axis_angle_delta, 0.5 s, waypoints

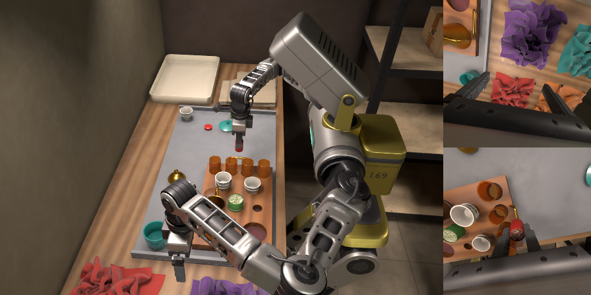R 326 -229 149, 0 -1 -100, -1 -100 1, 28. L 420 340 252, 0 0 -100, 0 100 0, 110. Base. Camera 274 881 1063, 8 -76 -65, -99 -10 0

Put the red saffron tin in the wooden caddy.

right position: -5.1 16.1 0.6; rotation: 0.91 0.34 -0.24 0.2; gripper: 2.0
left position: 0.0 0.0 0.1
base: 0.0 0.0 0.0
